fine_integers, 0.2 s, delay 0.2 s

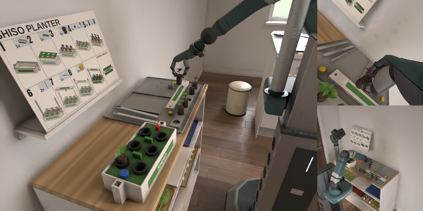R 24 612 1027, 0 9 -100, -3 100 9, 23, tips 15 27 124, 21 67 125, 4 65 125. Base. Camera -951 328 1438, 80 33 -51, 37 -93 -4
2409,61226,102657,520,-31358,-1412,2341,1548,2749,12409,2092,6655,12506,392,6524,12522,0,0,0

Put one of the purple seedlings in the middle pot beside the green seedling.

2351,61220,102592,483,-31388,-1427,807,1611,2960,12386,2093,6349,12513,392,6415,12523,1,0,2
